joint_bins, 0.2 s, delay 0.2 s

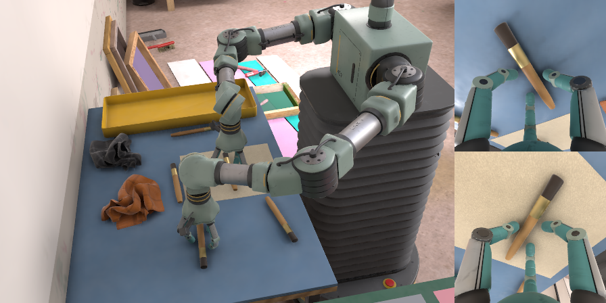R joints 86 4 -98 88 -124 97 54, 471 57 19, 0 0 -100, -100 0 0, 44, tips 0 -30 147, 26 15 147, -26 15 147. L joints 83 40 -92 70 -123 98 -3, 595 319 17, 0 0 -100, 100 -4 0, 49, tips 0 33 147, 28 -16 147, -28 -16 147. Torso joints 311. Base. Camera 619 1151 961, -10 -78 -62, -98 16 -5

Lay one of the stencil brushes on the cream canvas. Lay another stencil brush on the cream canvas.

137 130 131 131 135 133 119 90 128 128 128 128 128 128 128 128 128 128 128 128 128 128 128 128 57 128 124 128 125 129 128 131 129 128 128 128 128 128
